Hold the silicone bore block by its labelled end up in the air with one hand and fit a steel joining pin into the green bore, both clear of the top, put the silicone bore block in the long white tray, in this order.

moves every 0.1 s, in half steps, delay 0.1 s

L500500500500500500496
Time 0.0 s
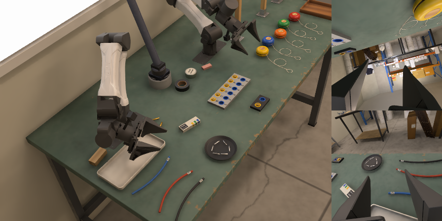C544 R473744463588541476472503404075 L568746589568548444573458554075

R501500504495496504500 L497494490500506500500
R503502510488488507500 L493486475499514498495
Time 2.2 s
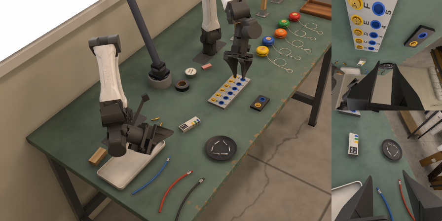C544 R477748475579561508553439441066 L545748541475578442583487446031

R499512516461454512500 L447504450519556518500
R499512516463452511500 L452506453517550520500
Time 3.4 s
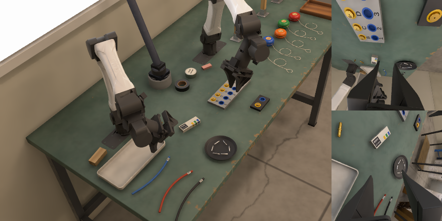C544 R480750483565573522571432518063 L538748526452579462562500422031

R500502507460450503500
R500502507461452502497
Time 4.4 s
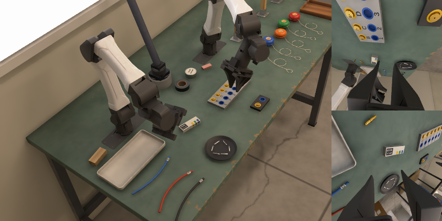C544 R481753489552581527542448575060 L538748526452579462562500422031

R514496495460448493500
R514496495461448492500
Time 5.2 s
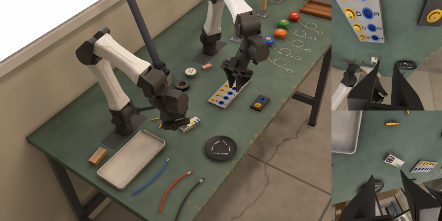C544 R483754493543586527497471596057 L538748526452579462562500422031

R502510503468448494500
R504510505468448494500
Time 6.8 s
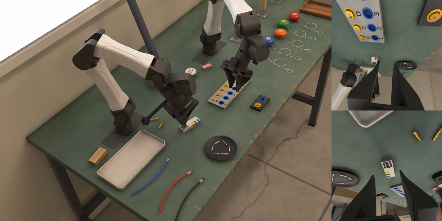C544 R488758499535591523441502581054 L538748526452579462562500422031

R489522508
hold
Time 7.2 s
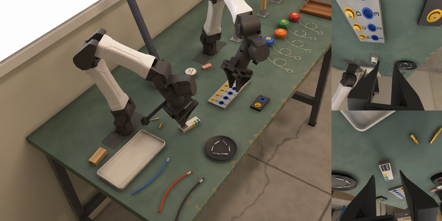C544 R487760500533591524441500581054 L538748526452579462562500422031

R513514498498504497500
R528522497494504492500
R536536501
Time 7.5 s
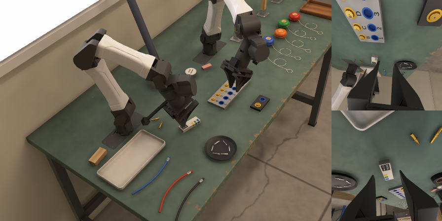C544 R487760500533591523441501581054 L538748526452579462562500422031

R536550508492504493500
R530556510495504496500
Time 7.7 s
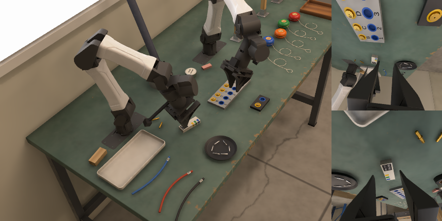C544 R489762500535591522441503581054 L538748526452579462562500422031

R523556510496502498500
R512546506498502501500
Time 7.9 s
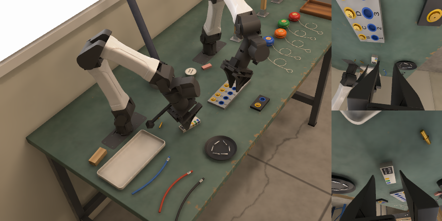C544 R491766501535591522441503581054 L538748526452579462562500422031

R504536505498502504500
R500524503
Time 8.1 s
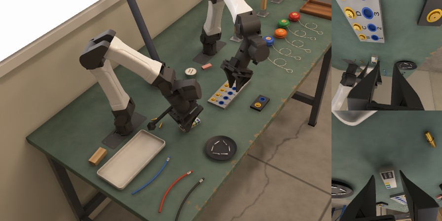C544 R492769502534591522441503581054 L538748526452579462562500422031

hold
hold
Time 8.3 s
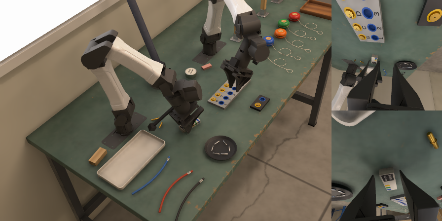C544 R492770502534592522441503581054 L538748526452579462562500422031

hold
R496512501500500503460
R494512502500500503460
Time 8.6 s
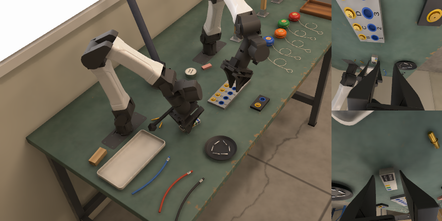C544 R492770502534591521441503581054 L538748526452579462562500422031

R494512502500500503460
R496510501500500503471
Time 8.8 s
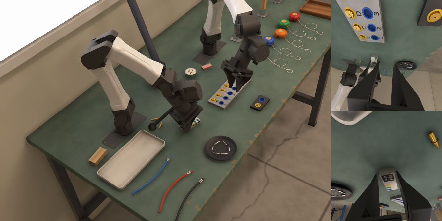C544 R492771502534591522441503581029 L538748526452579462562500422031

R493508500 L494502492500502503496
R490494503499500506500 L494504479500498500500
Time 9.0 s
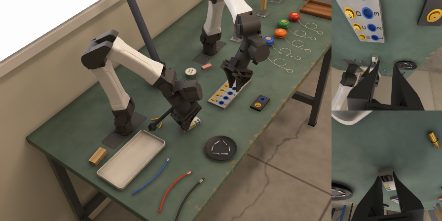C544 R492771502534591522441503581026 L538748526452579462562500422031

R487476502499498506500 L491508462502494499497
R485458504501492504500 L481512434
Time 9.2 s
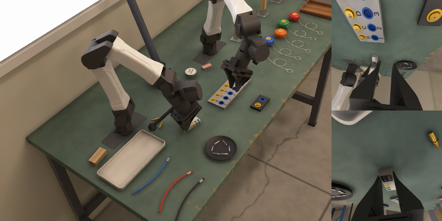C544 R492770502534591522441503581026 L538748526452579462562500422027

R488440504503486500500 L470516410502494499497
R499428506501474492500 L459522393506494498500
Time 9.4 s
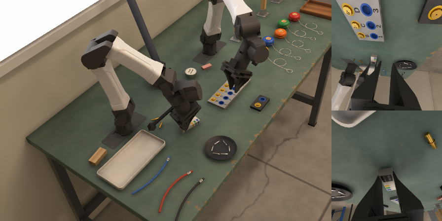C544 R491770502532592522441501581026 L537748523452579462563501422024

R505426506499464486500 L450526385510494500500
R504434509500456483500 L444528379
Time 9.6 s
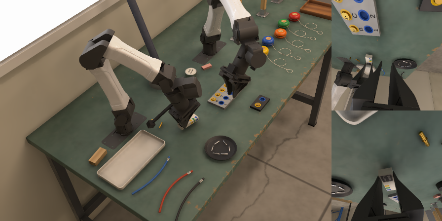C544 R491765502532592523439502579026 L534749516452579462563501422021

R502444509498450481500 L444532382513496500500
R499448508497448480500 L445540391512496499500
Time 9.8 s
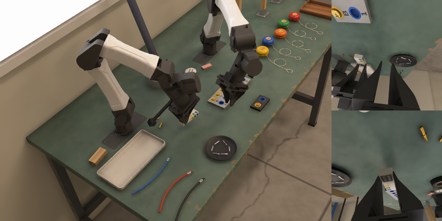C544 R492760502534591525432506574026 L530750506452579462563501422021

R500450507497448480500 L453546398509498498497
R502452506497450480500 L465552414503498498500
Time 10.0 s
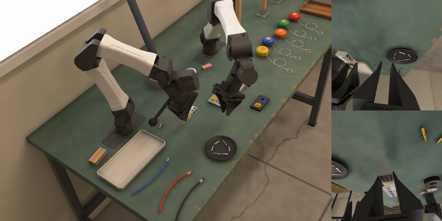C544 R491758503535590527425509566026 L526751495452579462562500422021

R505454504498456481500 L475556434500498500500
R507460502498468484500 L487542470502498499500
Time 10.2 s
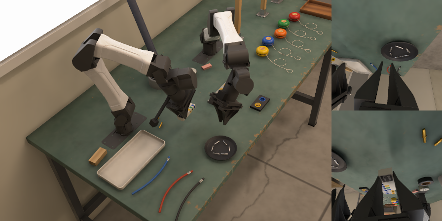C544 R491755503535589530419513557026 L523753486452578460562497421018

R508468501499480486500 L494518495
R507474502 L499494498
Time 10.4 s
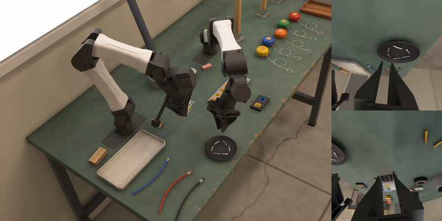C544 R491753502535588532415516550026 L521758483452578461562499421018

hold
hold
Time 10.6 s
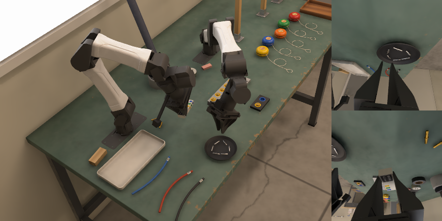C544 R491752503536587533414517547026 L521758483452578461562499421018

hold
L490480483488500501500
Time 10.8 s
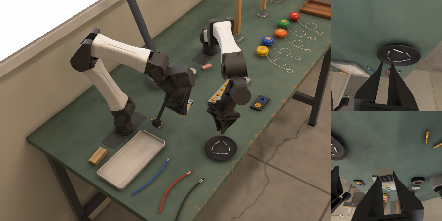C544 R491752503536587533413518547026 L521759483452579461562499421018

L481480469481504504500
L476488465478506507500
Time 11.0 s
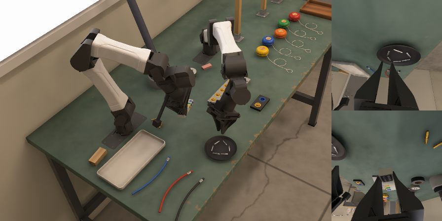C544 R491752503536587533413518546026 L521759483452579461562499422018

L471498469479506508500
L472522479487506510500
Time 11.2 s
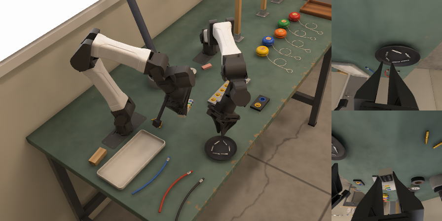C544 R491752503536587533413518546026 L521760481451577460562498421018

L476540488496506508500
L481532492498504507500
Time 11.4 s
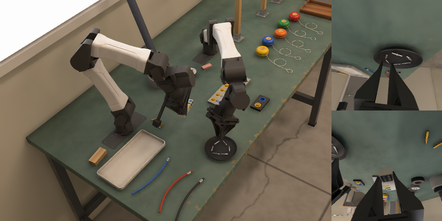C544 R491752503536587533413518546026 L519764481450576459561498421018

L486524495499502506500
L487526500504502505500
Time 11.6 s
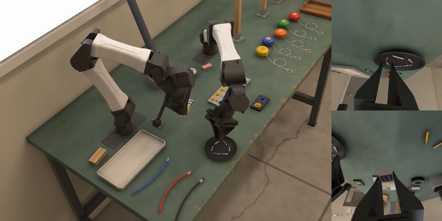C544 R491752503536587533413518546026 L519765480449575459560497420018

hold
L490520503
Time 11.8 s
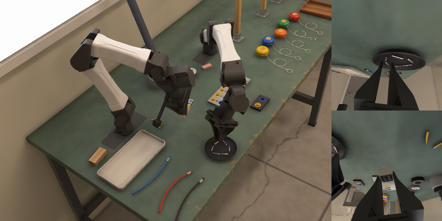C544 R491752503536587533413518546026 L518766480448575458560497420018

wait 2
L490522503503504500500
L492522503503506500500
L492524506
L492526506503506500500
